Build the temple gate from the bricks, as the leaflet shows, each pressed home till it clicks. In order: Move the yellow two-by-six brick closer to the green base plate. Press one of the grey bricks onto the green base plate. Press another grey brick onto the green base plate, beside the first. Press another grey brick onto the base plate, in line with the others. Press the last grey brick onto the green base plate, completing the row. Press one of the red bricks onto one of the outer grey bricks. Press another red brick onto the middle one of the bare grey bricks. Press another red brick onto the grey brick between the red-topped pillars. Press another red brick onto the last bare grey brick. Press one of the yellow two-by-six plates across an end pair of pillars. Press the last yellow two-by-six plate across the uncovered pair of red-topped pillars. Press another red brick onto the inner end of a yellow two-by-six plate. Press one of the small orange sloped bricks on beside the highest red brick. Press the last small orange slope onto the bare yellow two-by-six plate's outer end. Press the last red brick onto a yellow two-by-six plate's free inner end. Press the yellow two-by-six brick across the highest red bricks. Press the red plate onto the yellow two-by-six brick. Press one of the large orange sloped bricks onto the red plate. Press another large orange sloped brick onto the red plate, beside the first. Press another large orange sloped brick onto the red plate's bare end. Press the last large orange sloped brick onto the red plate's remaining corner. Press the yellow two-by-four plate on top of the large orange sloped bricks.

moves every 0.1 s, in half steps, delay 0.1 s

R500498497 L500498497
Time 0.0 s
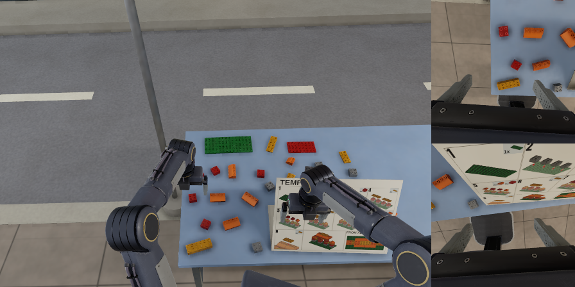C551 R567742367500600500600500497110e599654301 L474746397500600500600500497110e456663325

R500492497 L500492497
R499480499e499482501 L500478497e501482501
R499464499e500464503 L501462499e500466503
R500452497e500454503 L500452500e500454503
R501454499e500456503 L499456499e500456503
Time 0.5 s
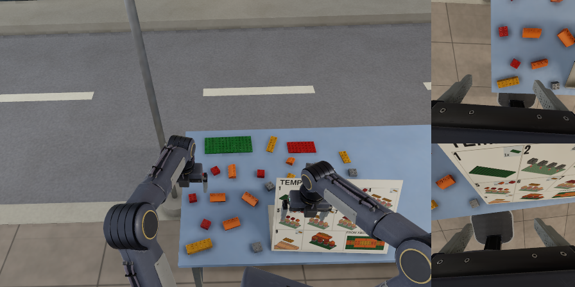C551 R567736367500600500600500497110e599651301 L474741397500600500600500497110e456659324

R501464499e499460504 L500464497e500462503
R500484497 L500482497e500480503
hold
hold
hold
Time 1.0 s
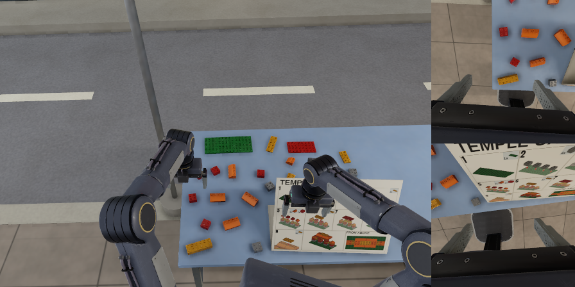C551 R567731367500600500600500497110e599643302 L474735397500600500600500497110e456652325

hold
R477496498500512500460 L504518487500514500460
R453498497500524500460 L506540476500528500460
R436510498500534500460 L508554469500536500460
R436524498500536500460 L509556467501538499500
R442538497500538500460 L510558466501540499460
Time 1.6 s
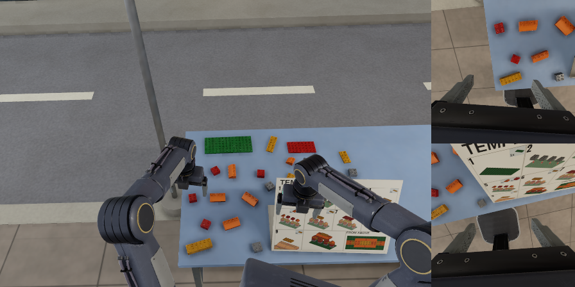C551 R559731367500600500599500483093e596643304 L475742393500600500598500481097e455652324

R450548497500538500467 L509556464500540500463
R460556496501538501500 L509554467500540500500
R467562497501536501500 L509556467500540500500
R473564497500536500500 L509556467500538500500
R477566498500538500500 L510556466500538500500
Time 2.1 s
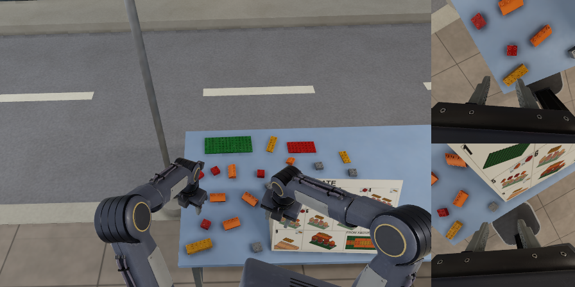C551 R547744367500600500587500451046e587645313 L477757385500600500585500448046e453653326

R483566498500538500500 L510556466500540500500
R484568496501538501500 L510556466500540500500
R484566499503536500500 L509556467500538500500
R486568498501536499500 L509556467501538499500
R486568498500536500500 L509556467501538499500
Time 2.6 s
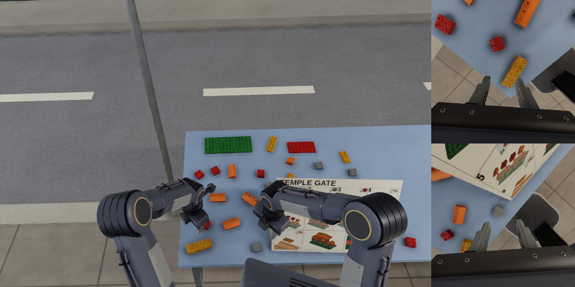C551 R542762367500600500566500425045e577650322 L480772377500600500562500421046e452657330

R486568498501538501500 L509554467500540500500
R484568499501538501500 L509552467500538500500
R486566498500536500500 L508546471500532500500
R487564499500534500500 L505530480500520500500
R489554498503528500500
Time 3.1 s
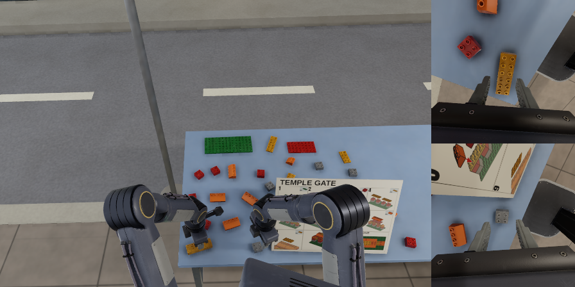C551 R538780367500600499537499407045e565657332 L482787369501600500533499405046e453662337

R494532497501518501500
hold
hold
hold
hold
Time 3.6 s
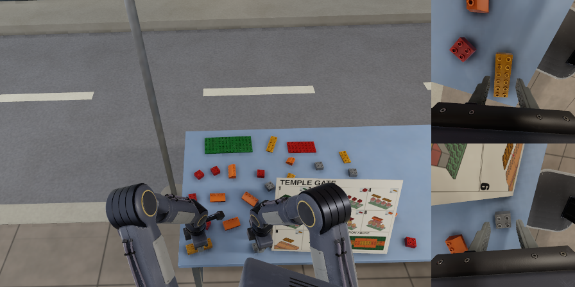C551 R536788367500600500524500403045e559661335 L482788368501600499529499404046e453663338

hold
R500498497
L501498499501500501500
R500496497
hold
L500498497
hold
R500510497 L500508497
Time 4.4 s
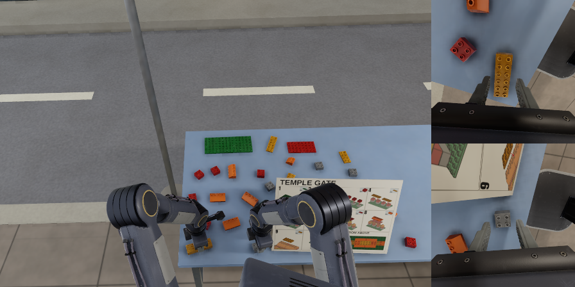C551 R536788367500600500524500403045e559661335 L482788368500600500529500404046e454663338

R500530497 L499528499
R500540497 L499540499
R500536500 L500538500
R500524500 L501524499
L503512497
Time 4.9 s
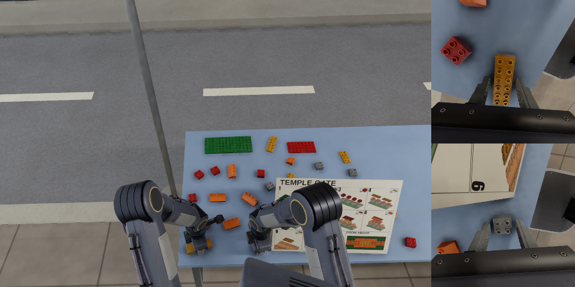C551 R536795367500600500524500403045e557666338 L482796368500600500529500404046e456667342

hold
L500498497
hold
R500498497500500500460 L500498497500500500460
R500498497500500500460 L501498499500500500460
R501500499500500500460 L501498499500500500460
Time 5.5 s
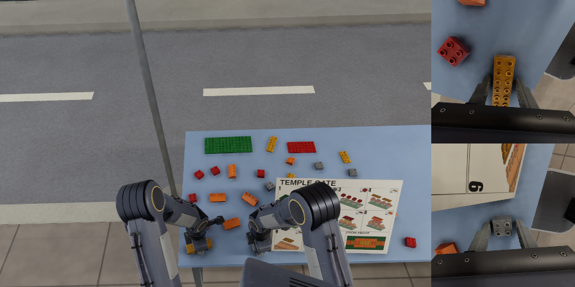C551 R536796367500600500524500403045e556667339 L482796368500600500529500404045e456668343

R501500499 L501498499500500500461
hold
hold
R501498499500500500460
hold
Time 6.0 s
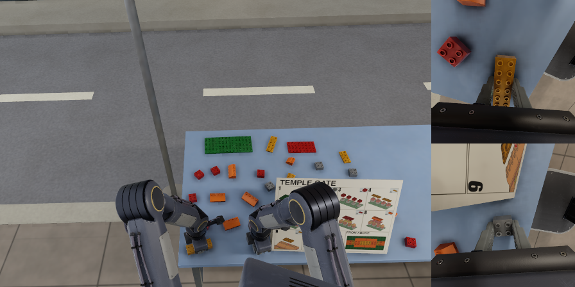C551 R536796367500600500524500403031e556667339 L482796368500600500529500404030e456668343

R501486499500498500500 L501488499
R503464497501492499500e521478487 L501464499
R505446494501482499500e535466478 L504438496
R514440491500472500500e543462475 L507416493500502500500
R521442487499464501500 L511404491500506500500
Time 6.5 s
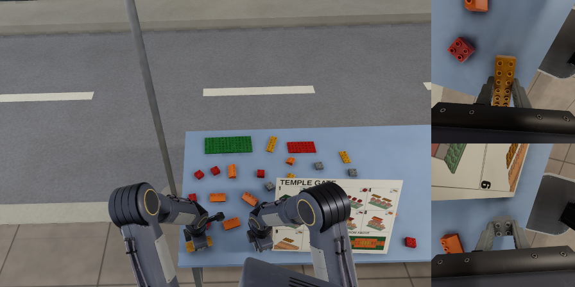C551 R536788366501600500533500405030e560662336 L482787368500600500529500404030e454663339

R524442487500460500500 L511398491500506500500
R525444485500462500500 L511400491500506500500
R528444485500462500500 L511400491
R529444484500460500500 L513410493500504500500
R531444482499460499500 L510428493500504500500
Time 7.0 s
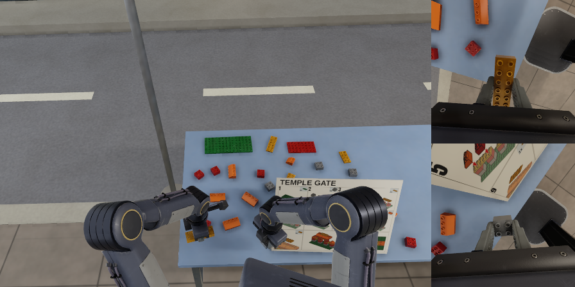C551 R543773363500600501563500422030e573653328 L485761366500600501525501403030e450651321

R531446482499462499500 L505454494
R532448481500462500500 L503478497
R535452481500462500500
R539456479500462500500
R543460475499462499500
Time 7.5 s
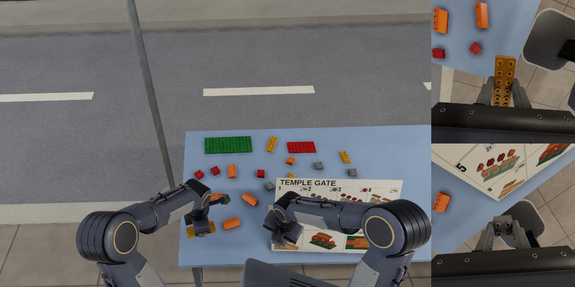C551 R551760358500600501586500449030e586647317 L486753365500600500524500403030e449648314

R546466472500462500500
R551474469500460500500
R554482469500460500500
R553490470499462499500
R552498472499464499500
